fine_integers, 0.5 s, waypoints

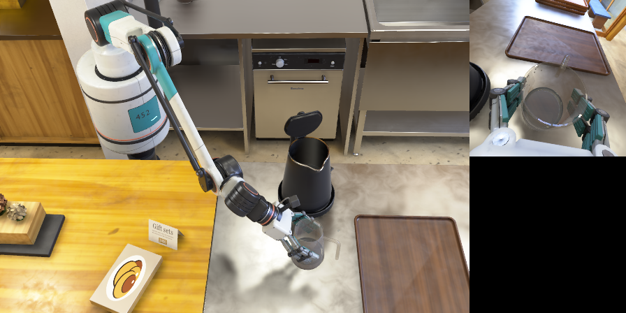R 963 18 76, 56 48 -67, 66 -76 1, 92. Camera 1486 -618 1305, -55 41 -73, 65 76 -6
96329,1758,7581,-24789,-9335,-11012,9242

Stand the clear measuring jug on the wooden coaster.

95953,1480,7973,-24739,-9419,-10964,11954
